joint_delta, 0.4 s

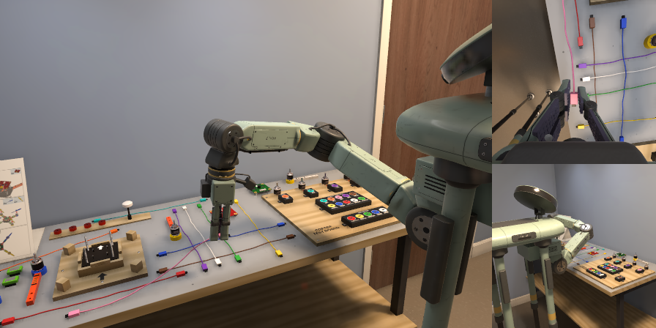R joints -12 112 -76 94 -72 96 -152, 464 466 121, 5 11 -99, 99 -15 4, 13. Torso joints 544. Base. Camera -256 671 539, 88 -35 -31, -38 -92 -5

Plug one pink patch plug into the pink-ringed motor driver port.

R534551649494449520713498 B500500500
